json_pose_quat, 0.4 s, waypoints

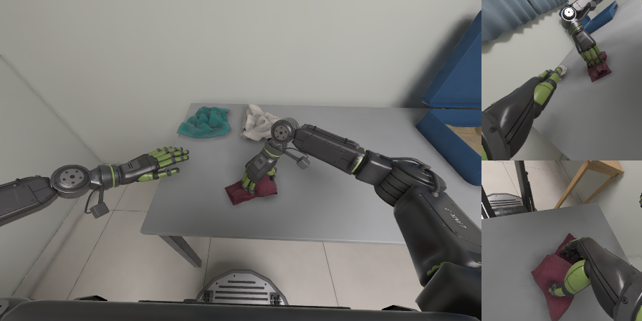R 438 -64 798, 11 -17 -98, -51 84 -20, 71, tips 15 4 124, 21 90 126, 4 89 125, -13 91 122, -27 92 108. L 410 248 859, 26 -32 -91, -58 70 -42, 29, tips 55 -104 74, 27 -143 97, 4 -153 102, -18 -145 97, -40 -123 85. Base. Head 1 50. Camera 99 4 1332, 64 2 -77, 3 -100 0
{"right": {"position": [0.438, -0.064, 0.798], "rotation": [0.028, -0.267, 0.959, -0.096], "gripper": 0.071, "thumb": [0.015, 0.004, 0.124], "index": [0.021, 0.090, 0.126], "middle": [0.004, 0.089, 0.125], "ring": [-0.013, 0.091, 0.122], "little": [-0.027, 0.092, 0.108]}, "left": {"position": [0.410, 0.248, 0.859], "rotation": [0.071, -0.331, 0.919, -0.202], "gripper": 0.029, "thumb": [0.055, -0.104, 0.074], "index": [0.027, -0.143, 0.097], "middle": [0.004, -0.153, 0.102], "ring": [-0.018, -0.145, 0.097], "little": [-0.040, -0.123, 0.085]}, "base": [0.000, 0.000, 0.000], "head": [0.026, 0.872]}

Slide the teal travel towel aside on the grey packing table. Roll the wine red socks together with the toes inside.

{"right": {"position": [0.437, -0.062, 0.825], "rotation": [0.012, -0.268, 0.963, -0.039], "gripper": 0.076, "thumb": [0.015, 0.000, 0.124], "index": [0.021, 0.093, 0.126], "middle": [0.004, 0.093, 0.125], "ring": [-0.013, 0.094, 0.122], "little": [-0.028, 0.095, 0.107]}, "left": {"thumb": [0.056, -0.104, 0.074], "index": [0.026, -0.143, 0.097], "middle": [0.004, -0.153, 0.103]}}
